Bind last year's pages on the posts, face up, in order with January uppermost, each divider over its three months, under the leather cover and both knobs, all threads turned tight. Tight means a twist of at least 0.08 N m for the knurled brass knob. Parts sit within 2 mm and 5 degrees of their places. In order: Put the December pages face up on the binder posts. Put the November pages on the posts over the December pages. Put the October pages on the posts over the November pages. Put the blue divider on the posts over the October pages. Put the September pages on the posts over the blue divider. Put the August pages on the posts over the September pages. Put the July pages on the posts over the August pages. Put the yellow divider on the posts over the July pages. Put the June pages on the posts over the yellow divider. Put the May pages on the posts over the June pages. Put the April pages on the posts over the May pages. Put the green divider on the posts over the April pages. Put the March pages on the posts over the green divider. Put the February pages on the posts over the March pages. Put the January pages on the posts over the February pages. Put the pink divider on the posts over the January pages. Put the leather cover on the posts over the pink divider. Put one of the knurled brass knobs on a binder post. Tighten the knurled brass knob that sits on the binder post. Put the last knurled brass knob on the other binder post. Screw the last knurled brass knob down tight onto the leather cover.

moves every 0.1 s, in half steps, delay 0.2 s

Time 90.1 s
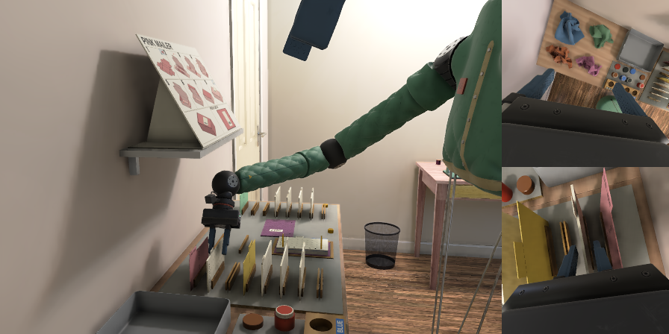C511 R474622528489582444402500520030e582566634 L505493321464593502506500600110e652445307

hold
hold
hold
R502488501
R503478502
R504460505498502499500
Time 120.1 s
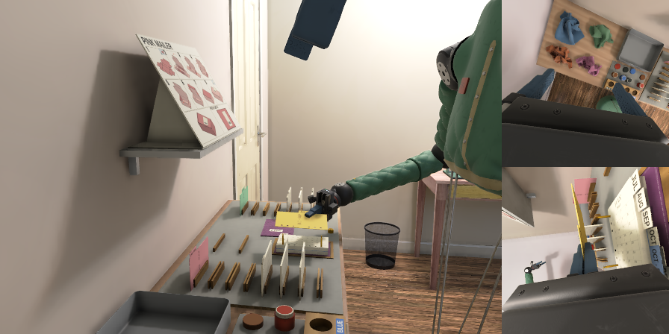C511 R548613577430516431501598521001e703573652 L505493321464593502506500600110e650446307

R502508501
hold
hold
hold
R503500502499500502500
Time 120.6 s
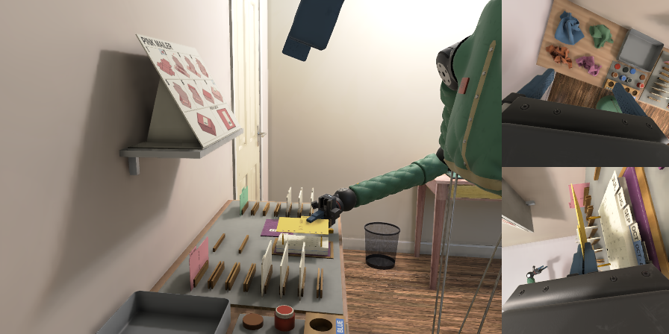C511 R549617578427516433504598519001e706575649 L505493321464593502506500600110e650447307

R502504501
R501510503
R501512503
R503516502
R503516502
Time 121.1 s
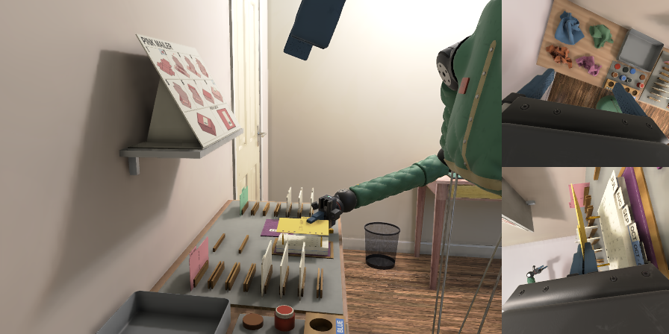C511 R549618578427515433503598519001e706577648 L505493321464593502506500600110e650446307

R503520502
R502520501
R503520504
R503512504
hold
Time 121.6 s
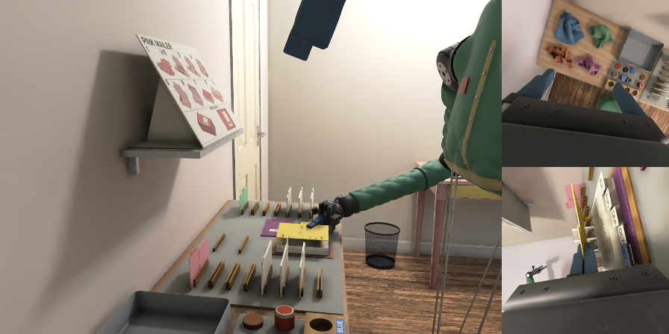C511 R549623578427515433503598519001e706580644 L505493321464593502506500600110e650446307

hold
hold
R503498504500500500527
hold
hold
hold
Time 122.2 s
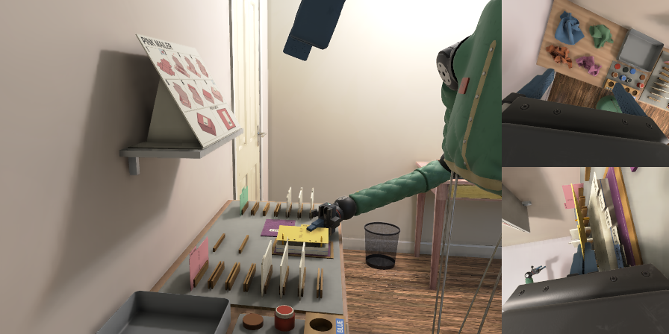C511 R549625578427515433503598519001e707581643 L505493321464593502506500600110e650446307

R502498501
hold
R503498504
R503498506
R510498519
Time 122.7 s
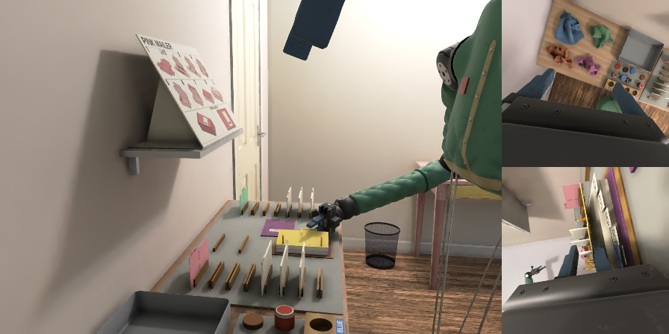C511 R549625579427515433503598519028e707581643 L505493321464593502506500600110e650446307

R516498537
R522498551
R524496559
R523494554
R516490541
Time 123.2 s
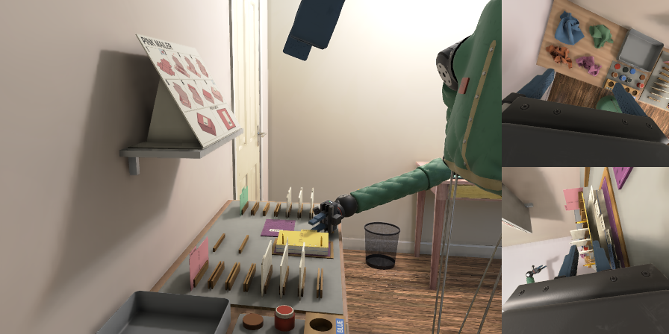C511 R552625587427515433503598519028e710579644 L505493321464593502506500600110e650446307

R511490526
R505494512
hold
hold
hold
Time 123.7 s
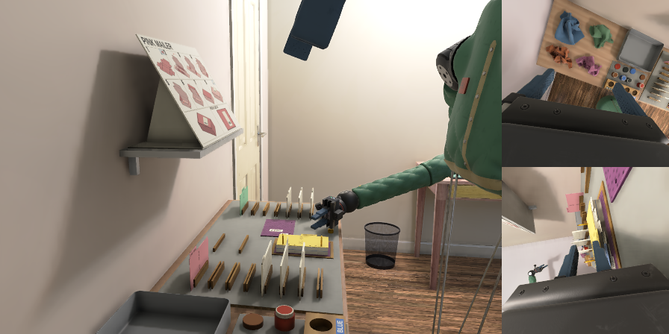C511 R555623594427515433503598519028e714575645 L505493321464593502506500600110e650447307

R503488499503496502500
R501478494506492506503
R495470484511488509500
R491468470517482511500
R487470458522478514500
R482474449525474516500
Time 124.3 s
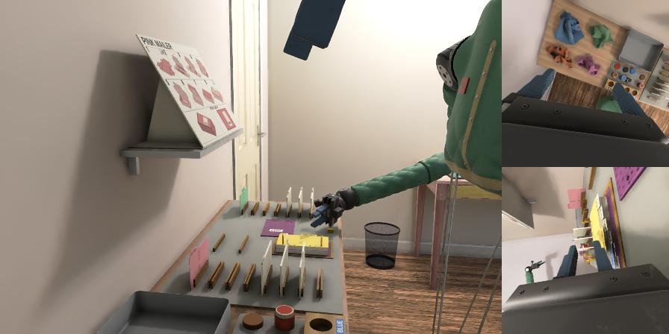C511 R555620592430516430499597524031e712573648 L505493321464593502506500600110e650447307

R482480446524474515500
R482480446523474517500e434496528
R483482447523476517500e434496525
R482482446525476516500e428494527
R481482448525474516500e423492528
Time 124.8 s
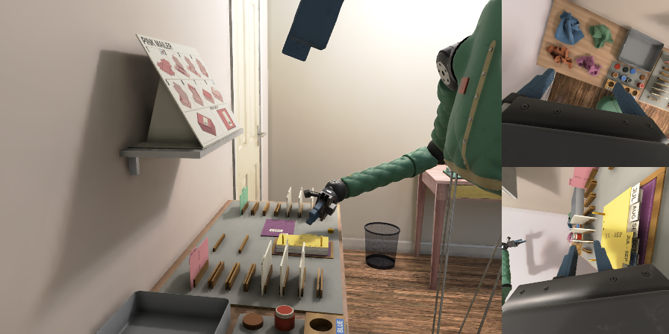C511 R550614579444523421479589541031e698570658 L505493321464593502506500600110e650447307

R481480448525474516500
R482480449525474516500
R483482447524474515500
R481482448523474517500
R481482448524474518500
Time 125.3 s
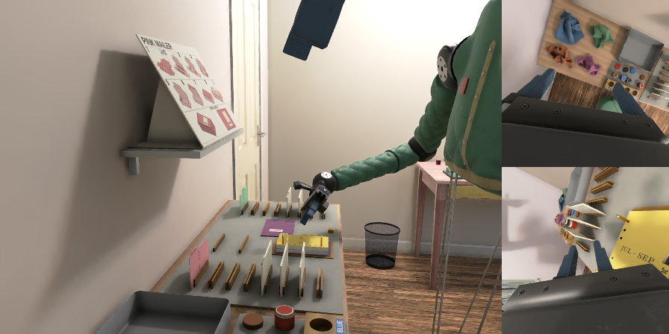C511 R544610565458535416457573552031e679568664 L505493321464593502506500600110e650446307

R482482449525474516500
R482482449524476515500
R480482450524476515500
R481484451524474515500
R481490453525474516500
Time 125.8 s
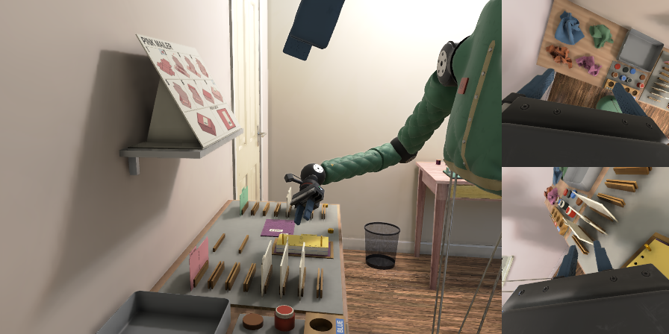C511 R538606551471548417435554554031e660569664 L505493321464593502506500600110e651446307

R481496453524476518500
R480500450523476517500
R480502450524474515500
R479504452525474516500
R479504452525476516500
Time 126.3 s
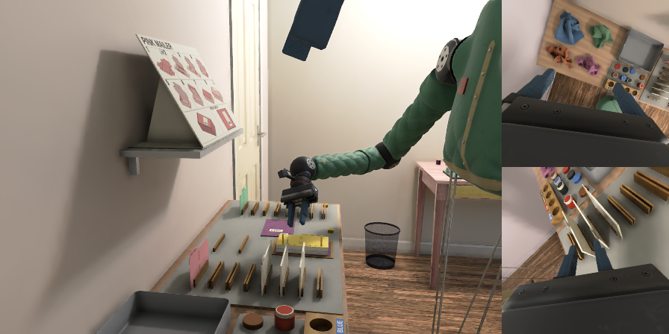C511 R532604538481563424417532547031e641574659 L505493321464593502506500600110e651446307

R481504453524476515500
R479504452524474515500
R480510457523476517500
R482518463519480515500
R490536476513486510500
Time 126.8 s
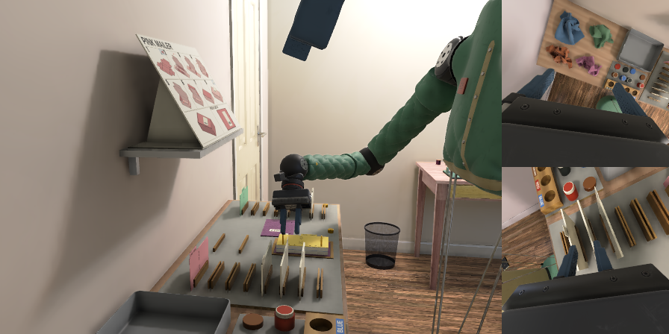C511 R526606525488576436405511531031e621578649 L505493321464593502506500600110e651446307

R496548486509492505500
R500554496
R503550499
R502536501
R501520503
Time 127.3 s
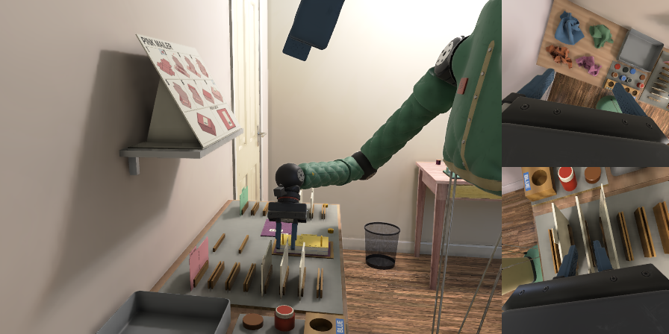C511 R523616518489582444402500520031e614581642 L505493321464593502506500600110e651446307

R501506503
hold
hold
hold
hold
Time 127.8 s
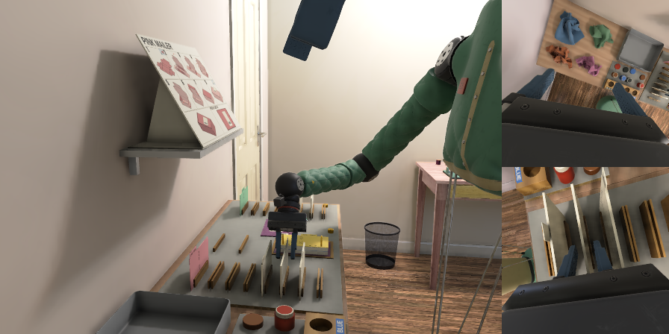C511 R523622518489582444402500520031e616583641 L505493321464593502506500600110e651446307

R502498501500500500469
hold
hold
hold
hold
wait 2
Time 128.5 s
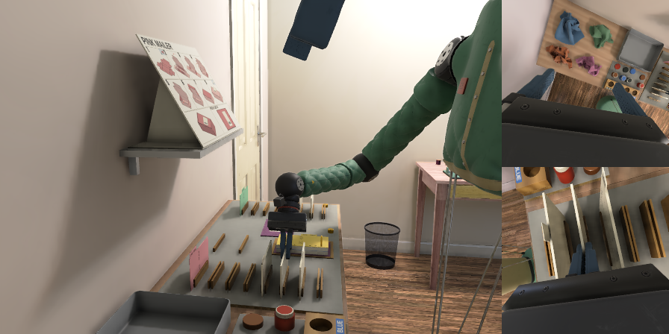C511 R523622518489582444402500520004e615583641 L505493321464593502506500600110e651446307

hold
R503488502
R503478502
R503464504
R502454508497502498500
R504454518490506492500
R505464528484510487500
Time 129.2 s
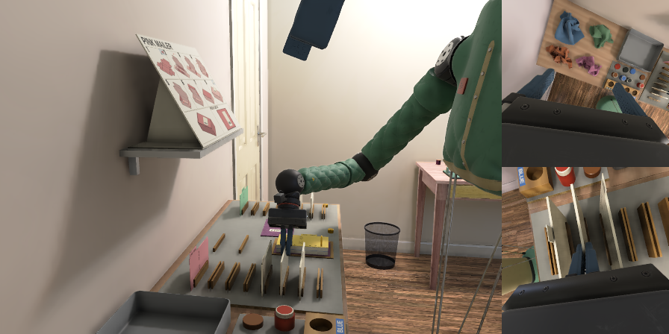C511 R523618518489582444402500520004e615582642 L505493321464593502506500600110e651446307

R508476539480514482500e531498517
R509484546478518478500
R508488548476520477500
R508488548475520479500
R508488548475520479500
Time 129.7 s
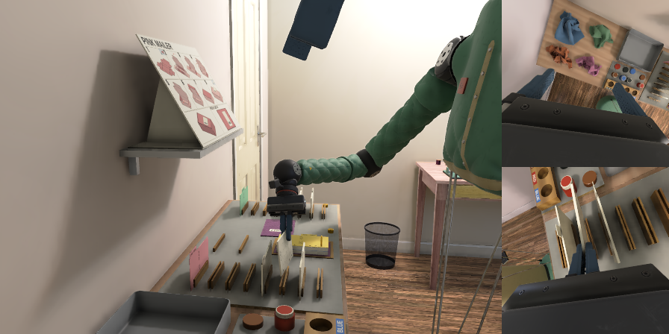C511 R524611526492575434406516529004e621579648 L505493321464593502506500600110e651446307

R509488550476520477500
R507488550476518477500
R507490550476518477500
R506488551474520477500
R507488550476520477500
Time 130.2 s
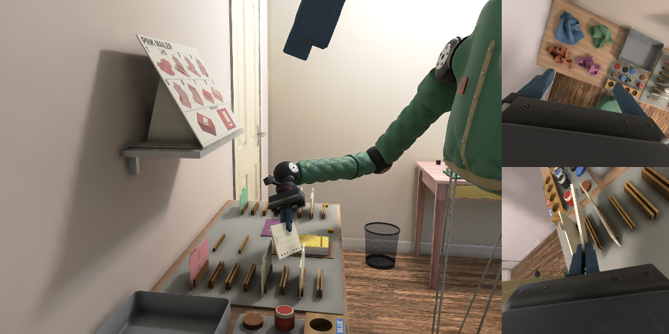C511 R526608538493560421417541539004e634577654 L505493321464593502506500600110e651446307

R507488550475520479500
R507488550475520479500
R507490550475520479500
R508490548476520477500
R514494544477522480500
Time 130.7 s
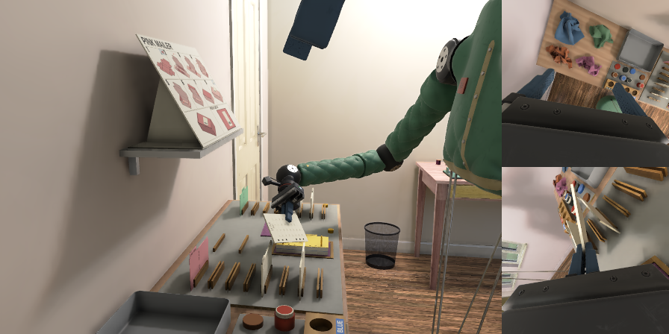C511 R527605551488543411435565540004e646576658 L505493321464593502506500600110e651446307

R520500538480526482500
R527504533481528485500
R531506531483530486500
R534510530484532484500
R532510529484532484500
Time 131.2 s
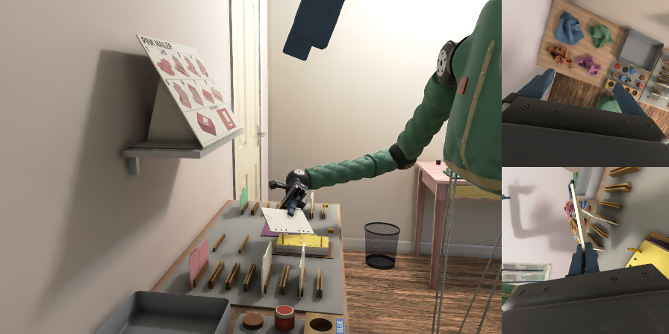C511 R531605562474528408456582537004e662575660 L505493321464593502506500600110e651446307

R532510529483532486500
R531510531483530486500
R533510532483532486500
R532508534483532486500
R533510532483532486500
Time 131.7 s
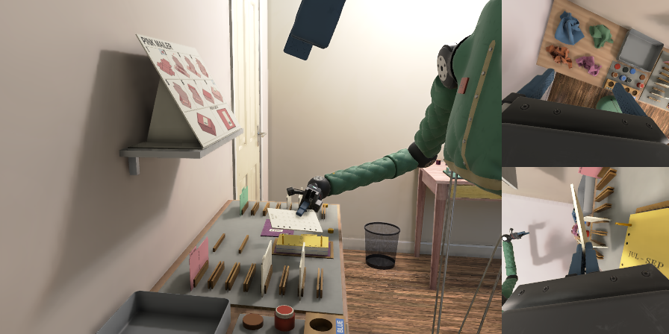C511 R539608569452520415479592533004e682573659 L505493321464593502506500600110e651446307

R533512532483530486500
R528518527484526487500
R524522523488522489500
R515524515492514493500
R509524509497508498500
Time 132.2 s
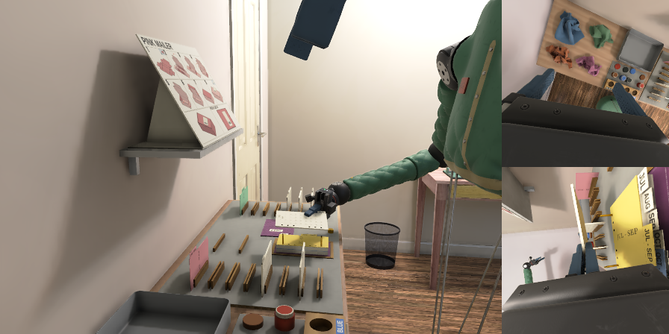C511 R547612577432516428499597522004e701573654 L505493321464593502506500600110e651446307

R504516505
R503508502
hold
hold
hold
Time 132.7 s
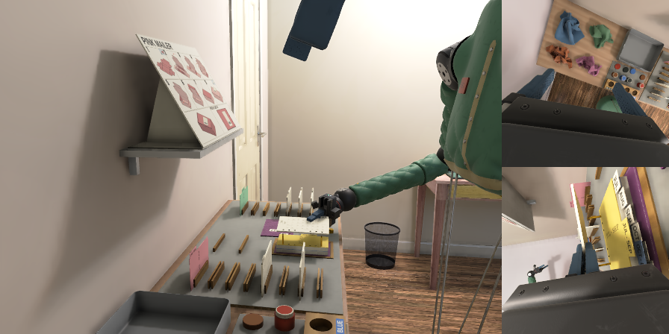C511 R549617579428515432503598519004e706575649 L505493321464593502506500600110e650446307

R502500501498500499500
R499504502
R499510502
R501512503e496512491
R501514503e497512489
R502516501e497512489
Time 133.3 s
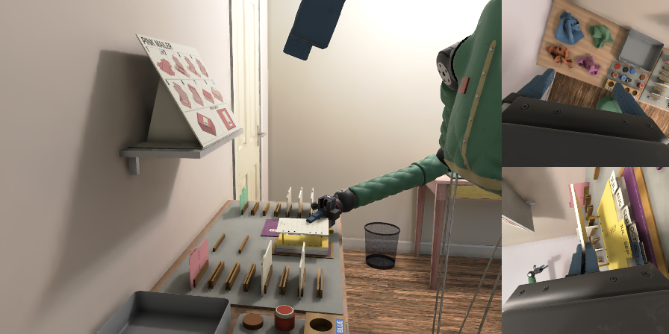C511 R549618579428515432504598518004e705576649 L505493321464593502506500600110e650446307

R502518501e498514487
R502520501e498516487
R501516503e496512491
R501510503e497506494
R502504501e497504498
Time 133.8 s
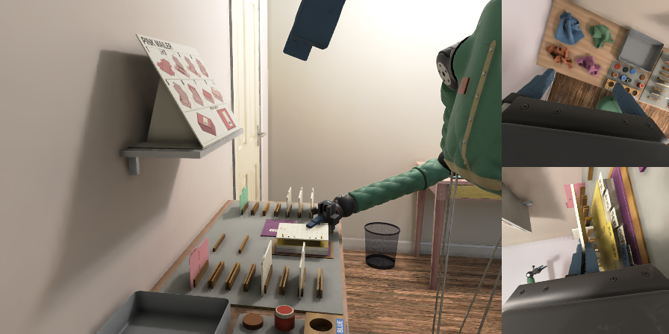C511 R549623579428515432504598518004e706580645 L505493321464593502506500600110e650447307

Re496502500
hold
hold
R503498504498500499524
hold
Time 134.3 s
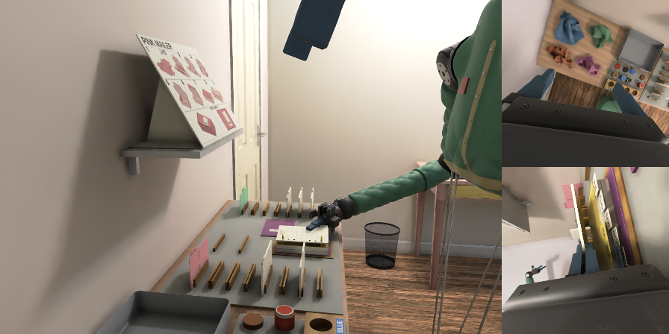C511 R549625579428515432504598518004e706580644 L505493321464593502506500600110e650446307

R501498503500500500500
hold
R503498502
R504498505
R506498510
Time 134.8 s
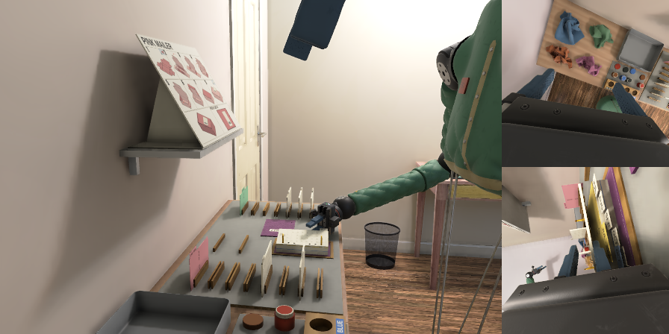C511 R548625579428515432504598518028e705580644 L505493321464593502506500600110e650446307

R512498527
R520498546
R525498557
R524494557
R519492547
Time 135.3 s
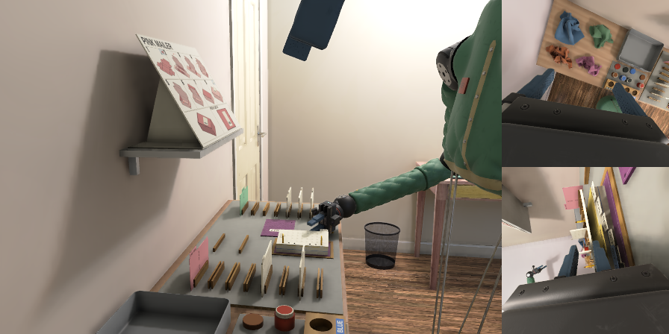C511 R551625584428515432504598518028e708579645 L505493321464593502506500600110e650446307

R514490533
R508494518
hold
hold
hold
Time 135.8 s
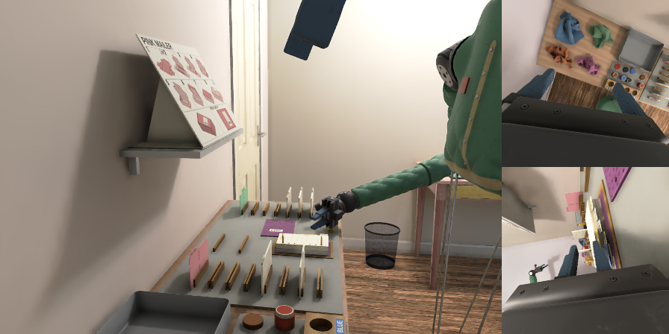C511 R555623594428515432504598518028e713575646 L505493321464593502506500600110e650447307

R502484501503498502500
R503470502507494504503
R504454509511486509500e489472533
R504446518517482511500e484466537
R502450533521478516500e478462543
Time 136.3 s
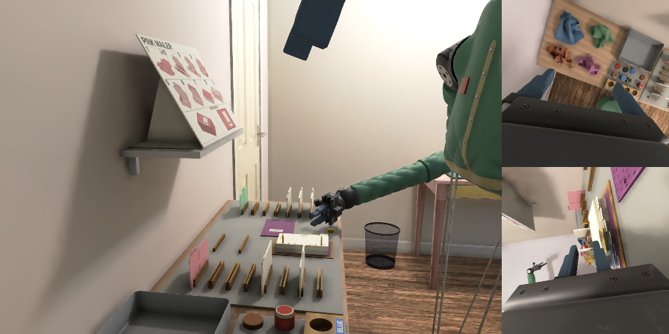C511 R555619594430516431502598522028e713572648 L505493321464593502506500600110e650446307

R504462543523476517500e474462543
R502472554524474518500e473466540
R503474557525474516500e471468536
R502478558525474516500e472468535
R504478555523474517500e470468534
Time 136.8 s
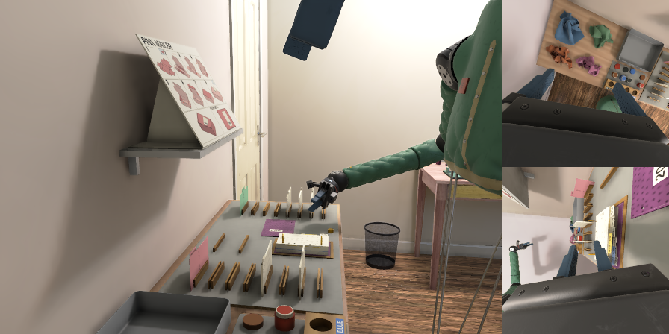C511 R556609604443523421482590539031e708563658 L505493321464593502506500600110e650447307

R502476558524474518500e470466534
R503482557524476515500
R502484558524476515500
R502492558523474517500
R502496558524474518500
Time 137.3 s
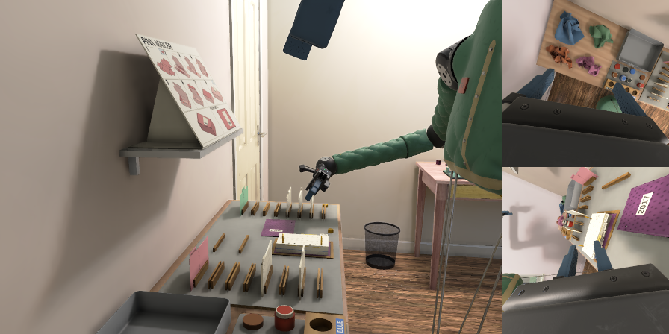C511 R556604619457534416460576551031e702554667 L505493321464593502506500600110e650446307

R502500558525474516500
R502500558525476516500
R502502558524476515500
R501502560524474518500
R502502558525474516500
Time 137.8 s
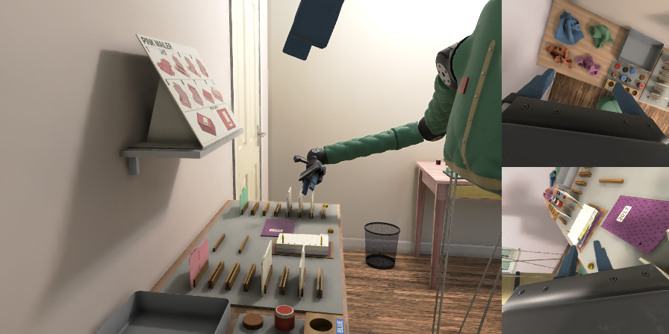C511 R556604634470547417438556554031e695548673 L505493321464593502506500600110e650446307

R502504558525476516500
R502502558524476515500
R501502560524476515500
R501502560525474516500
R500502562524474518500
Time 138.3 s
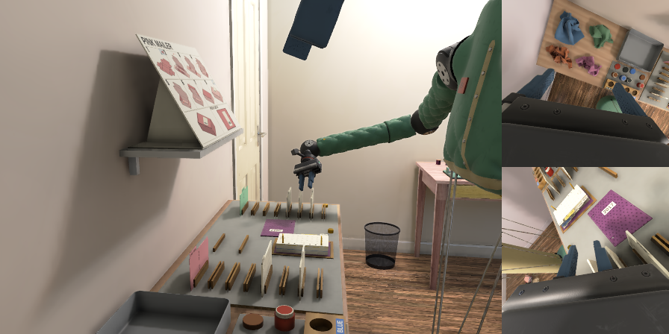C511 R556605649481561423419535548031e689541678 L505493321464593502506500600110e651446307

R499500559524476518500
R501502560525476516500
R501502560525476516500
R500508557524476515500
R500516550520478513500
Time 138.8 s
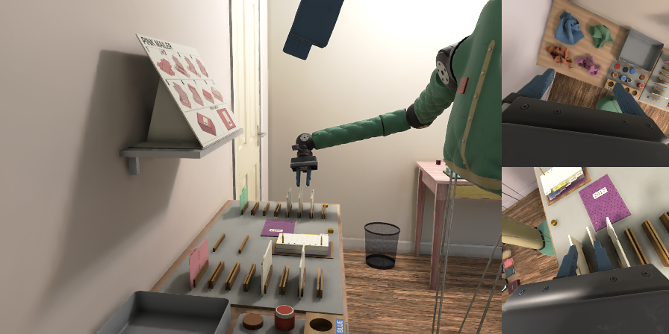C511 R556606665487575435406512533031e685535681 L505493321464593502506500600110e651446307

R499532534513486510500
R500548521509492505500
R502554508
R503548504
R503536499
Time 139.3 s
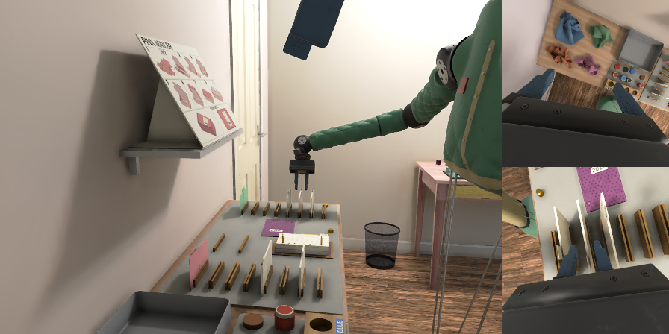C511 R556615675489582444402501520031e681535682 L505493321464593502506500600110e651446307

R503522499
hold
hold
hold
R503498499
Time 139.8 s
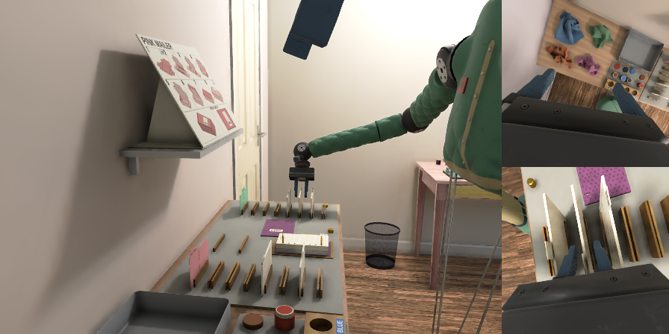C511 R556622675489582444402501521031e680539680 L505493322464593502506500600110e651446307

hold
R504498497
hold
hold
hold
R501498498500500500469
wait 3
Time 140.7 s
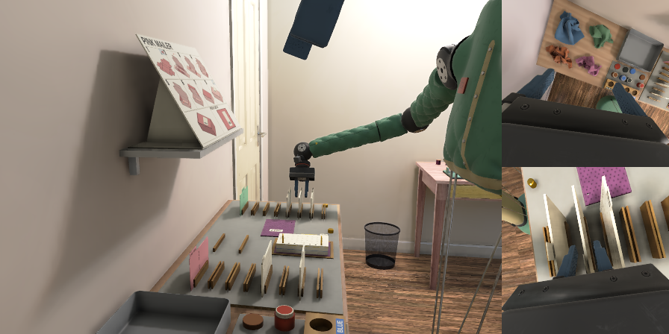C511 R556622674489582444402501521031e680539680 L505493321464593502506500600110e651446307

hold
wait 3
R503488502
R503478499
R501462498
R499450493496502500500
